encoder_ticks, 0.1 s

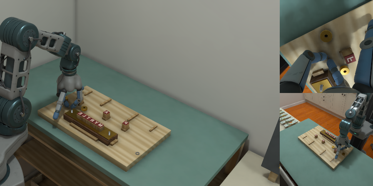R joints -31 14 8 120 0 52 77, 506 180 48, 0 0 -100, 50 -86 0, 7, tips 0 -12 158, 124 0 138, 0 15 158, -124 0 138. Torso joints 532. Camera -205 -935 956, 61 59 -53, 74 -67 10
1692,2210,2137,3419,2045,2636,2924,7,0,-12,158,124,0,138,0,15,158,-124,0,138,532

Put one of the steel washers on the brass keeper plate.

1692,2210,2137,3419,2046,2636,2924,0,0,-7,158,124,0,138,0,10,158,-124,0,138,532
